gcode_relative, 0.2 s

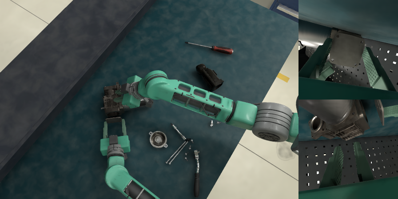R 709 11 117, 62 33 -71, -47 88 0, 24. L 668 89 36, 67 -66 -34, 70 71 0, 64. Base. Camera 354 202 1033, 24 -27 -93, -79 -61 -3

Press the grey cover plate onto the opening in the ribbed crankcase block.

T1 G91 G1 X1.2 Y1.3 Z-1.5
T2 G91 G1 X0.0 Y-0.5 Z-0.5 A0.0 B0.0 C0.0 S54.0
